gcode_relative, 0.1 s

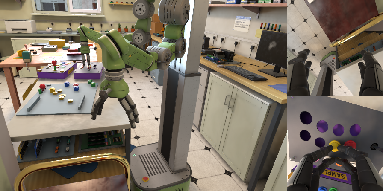R 428 -516 71, -1 -1 -100, 1 100 -1, 9, tips 18 -12 145, 18 13 144, -18 5 144, -18 -7 144. L 414 465 137, 0 0 -100, 79 -62 0, 126, tips 18 74 147, 18 -74 147, -18 -74 147, -18 74 147. Base. Camera 536 1050 494, -33 -85 -41, -94 35 3

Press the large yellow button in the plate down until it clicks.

T1 G91 G1 X7.2 Y6.9 Z8.6 A-0.3 B0.2 C-1.9 S0.0
T1 M100 (thumb) 0.0 -3.9 1.5
T1 M100 (index) 0.0 5.1 2.1
T1 M100 (middle) 0.0 5.7 2.3
T1 M100 (ring) 0.0 -5.7 1.9
T2 G91 G1 X0.6 Y-0.7 Z0.0
